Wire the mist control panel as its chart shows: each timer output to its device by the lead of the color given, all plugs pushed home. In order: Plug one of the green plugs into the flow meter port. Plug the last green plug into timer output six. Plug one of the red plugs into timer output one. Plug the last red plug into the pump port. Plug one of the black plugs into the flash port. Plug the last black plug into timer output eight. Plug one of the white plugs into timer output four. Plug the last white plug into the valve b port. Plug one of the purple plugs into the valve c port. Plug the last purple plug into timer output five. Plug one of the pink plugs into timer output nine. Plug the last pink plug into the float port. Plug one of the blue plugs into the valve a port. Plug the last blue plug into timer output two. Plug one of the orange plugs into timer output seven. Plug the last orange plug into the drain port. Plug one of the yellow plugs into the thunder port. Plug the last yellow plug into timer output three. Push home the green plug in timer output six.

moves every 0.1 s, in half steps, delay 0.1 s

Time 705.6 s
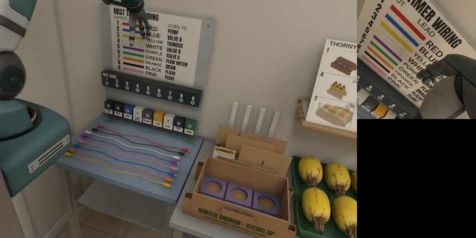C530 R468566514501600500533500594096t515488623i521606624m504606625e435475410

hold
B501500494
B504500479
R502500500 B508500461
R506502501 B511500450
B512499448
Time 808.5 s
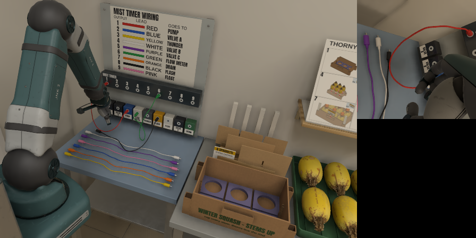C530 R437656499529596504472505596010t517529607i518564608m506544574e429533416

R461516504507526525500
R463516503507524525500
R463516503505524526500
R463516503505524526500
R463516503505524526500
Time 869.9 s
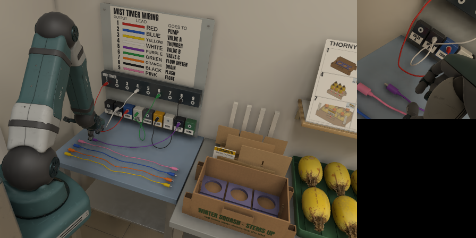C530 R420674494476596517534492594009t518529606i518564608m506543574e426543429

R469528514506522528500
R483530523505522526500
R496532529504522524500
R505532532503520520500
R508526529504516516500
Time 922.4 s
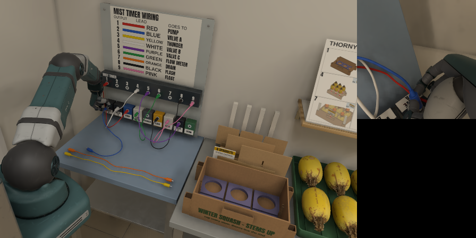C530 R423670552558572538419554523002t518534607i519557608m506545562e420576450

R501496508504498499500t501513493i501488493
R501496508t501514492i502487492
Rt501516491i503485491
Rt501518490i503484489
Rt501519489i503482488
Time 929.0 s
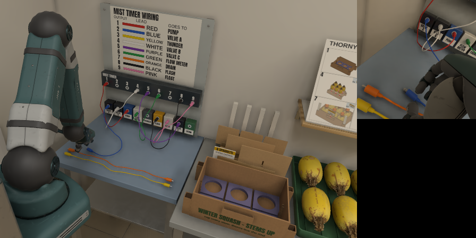C530 R414677478470594516537496593009t518529606i518564608m506543574e423543428

R514530527504520516500
R512522521502514512500
R509512512502508506500
R504504505501504502500
hold
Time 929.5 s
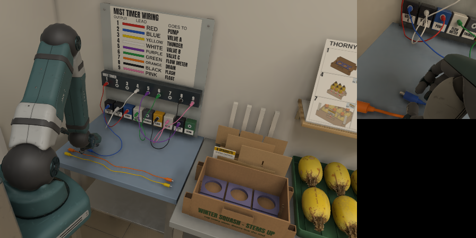C530 R417684484461589524552500585009t518529606i518564608m506543574e425551436

hold
R503506508
R505512515
R505518515
R504522511
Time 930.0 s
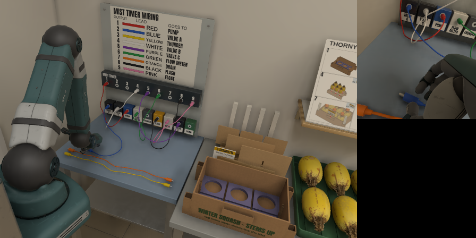C530 R417686486461589524553500585009t518529606i518564608m506543574e425554438

R503520508
R503518501
R502510499
hold
Rt500505500i501495500
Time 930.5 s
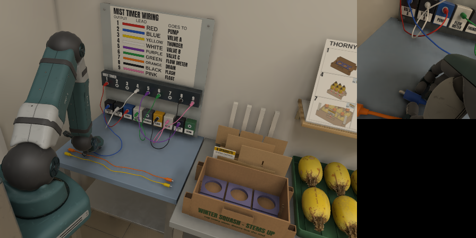C530 R418690487462589524553500585009t518529606i518564608m506543574e425557440

hold
Ri500495500
Ri500495500
Rt499500499i500497499
Rt501508496i502491495m500500497
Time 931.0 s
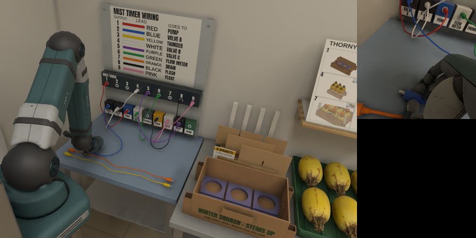C530 R418690487462589524553500585003t518533607i518558608m506543574e425557440

Rt501516491i503485490
Rt502516492i503485491m500500497
Rt501512494i502489494m500500497
Rt501507497i501492497m500500497
Rm500500497
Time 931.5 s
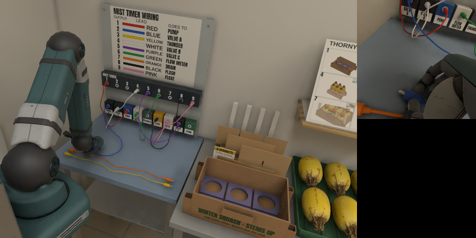C530 R418690487462589524553500585001t518534606i521557607m507543570e425557440

Rt501508496m500500497
Ri500491496m500500497
R499500498501502502500
R499490496498504505500t501510496i501490495m500500497
R499478492496508508500t501509496i501491495
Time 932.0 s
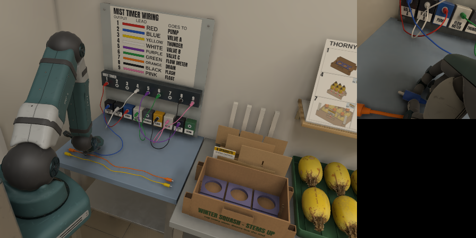C530 R418690487461589524554501584001t518534606i520557608m507543566e425556440

R498464490494514513500m500501498
R498452488492520518500
R499446498490522521500m500501499
R503446508489524521500
R508448521488526519500
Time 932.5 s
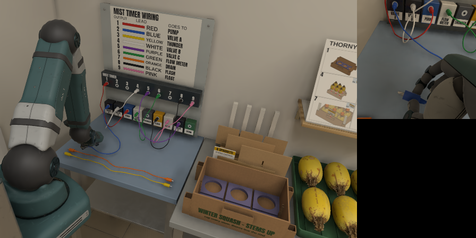C530 R417678486452584525566515574002t518534607i520556608m507545563e425544429

R509448531490526519500
R509448535490526519500
R509448535490528519500t501510495i500490495
R510448533490528519500
R510448535489528517500t501512494i501489493
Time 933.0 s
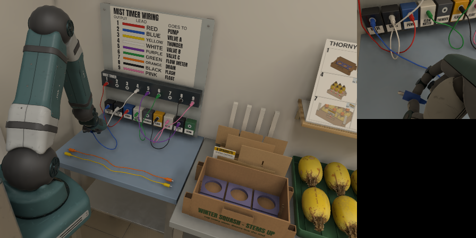C530 R419665493444577530576533555002t518534606i519556608m507545563e426537421

R510448535489528517500t502514493i503487492
R509448535489528517500t502515492i503486491
R509446535489528517500t502517490i504484489
R509446535491528516500t502519489i504483488
R510446535490528514500
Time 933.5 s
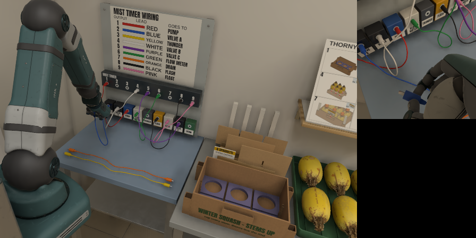C530 R421650503441571538581551529001t518534606i519556608m507545563e426532414

R509446535488530515500
R509446535488530515500
R509448535490530512500
R509448537490530512500
R509454542490530512500
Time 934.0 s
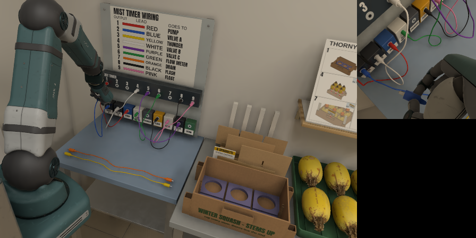C530 R423635513444568548577564500001t518535606i519556608m507545563e426531413

R513472553489530510500
R517494564491528510500
R519522570494524506500
R522540571496518506500
R521542565497514503500
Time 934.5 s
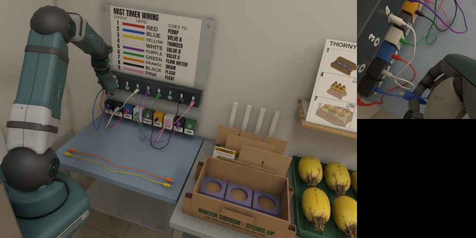C530 R428632531452568556566570473001t518535606i519556608m507545563e428543428

R519534557499510503500
R514520544
R512508532502502499500
R508500516t501517490i503484489
Rt501513493i503487492m500501499
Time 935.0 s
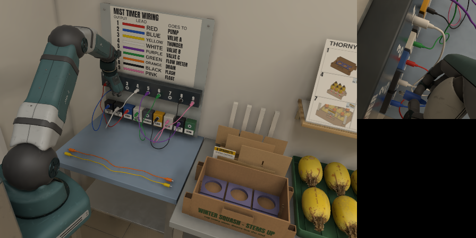C530 R432638543455568558563570467001t518535606i519556608m507545563e429552437

Rt500508496i502491495
hold
hold
R502498506504498499500m500500501
R505498513506496498500
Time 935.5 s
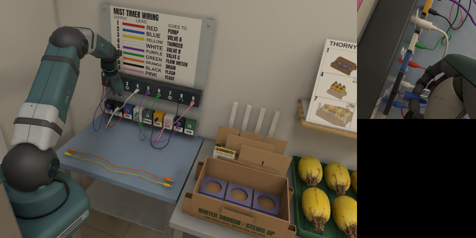C530 R433638544455567558563570468002t517534607i520556608m507546562e429553437

R507498512
R506500511
R503498509
R503498508
R501498508t501510495i500490494
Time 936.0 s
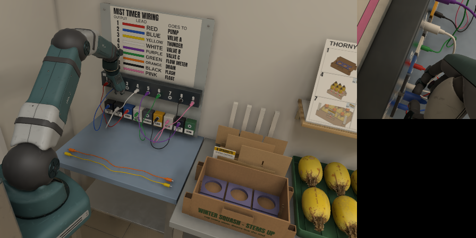C530 R434638547454567559564570470002t517534607i520556608m506546563e430554438

R501498508t502512494i501489493
Rt503514493i502487492
R502498506t503515492i501485491
Rt504516491i498483489
Rt505518490i503482488
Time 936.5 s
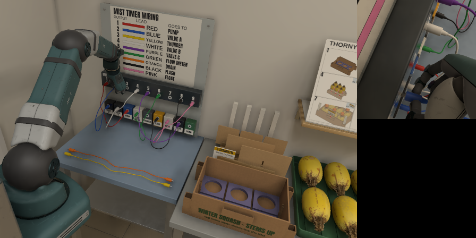C530 R434637548454566559564570470001t515535606i519557608m506546563e430555439

R501502502
hold
hold
hold
hold
